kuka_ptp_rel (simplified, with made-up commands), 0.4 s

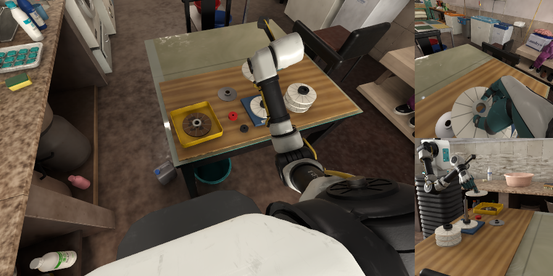R joints 25 24 106 1 -89 74, 555 -402 235, 45 21 -86, 42 -91 0, 20, tips 16 21 124, 15 67 125, 6 45 63, -10 42 56, -22 41 51. Torso joints 365. Base. Camera 70 -26 670, 48 -16 -86, -31 -95 1

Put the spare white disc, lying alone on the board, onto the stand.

PTP_REL {A1 -8.96, A2 13.92, A3 4.96, A4 8.62, A5 1.81, A6 12.16}
GRIP(5.3)
